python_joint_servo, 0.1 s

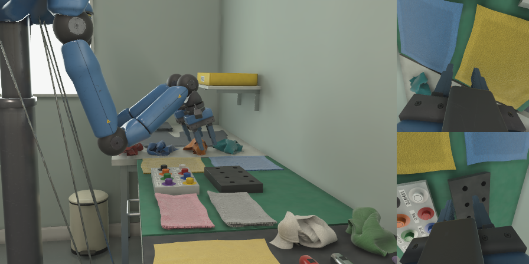R joints -12 12 118 -5 -111 -80, 524 -137 921, 33 -1 -94, 94 -1 33, 40. L joints -24 16 113 -8 -110 -71, 526 49 921, 34 0 -94, -94 1 -34, 40. Torso joints 639. Base. Camera 116 -1472 1181, 27 95 -15, 96 -27 1
right.servo_j([-0.213, 0.207, 2.066, -0.081, -1.940, -1.392])
right.gripper.move(0.040)
left.servo_j([-0.424, 0.271, 1.970, -0.146, -1.916, -1.232])
left.gripper.move(0.040)
torso.move(0.639)
base.move(0.000, 0.000, 0.000)

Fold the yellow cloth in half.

right.servo_j([-0.319, 0.163, 2.102, -0.122, -1.956, -1.281])
left.servo_j([-0.366, 0.196, 2.057, -0.115, -1.945, -1.294])
